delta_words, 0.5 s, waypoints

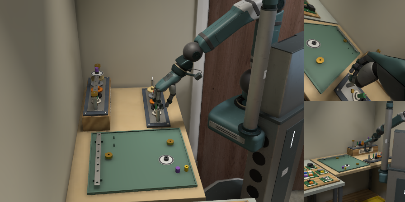R 52 728 1249, 0 100 1, -96 0 -29, 4, tips 16 40 122, 23 58 124, 6 58 124. Base. Camera 1641, 0 49 87, 100 0 0

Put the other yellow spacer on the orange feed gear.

R right 49 down 26 near 188 ccw 25 open 7t499493502i501502501m500502502
